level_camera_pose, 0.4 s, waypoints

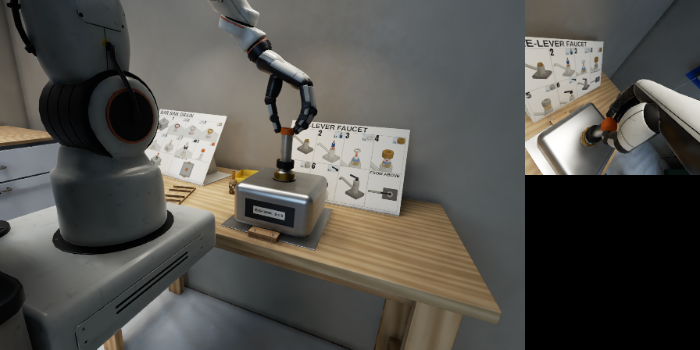R 76 83 746, 3 100 0, 100 -3 -5, 30, tips 20 38 177, 30 90 178, 6 90 178, -18 86 173, -39 89 155. Base. Camera 1181, 1 29 96, 100 -5 0
R519521436503600500600497495030t500500500i500500500m500500500r500500500l500500500 B500500500

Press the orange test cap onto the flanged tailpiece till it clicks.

R519521436503600500600497495016t502517496i499490497m500494498
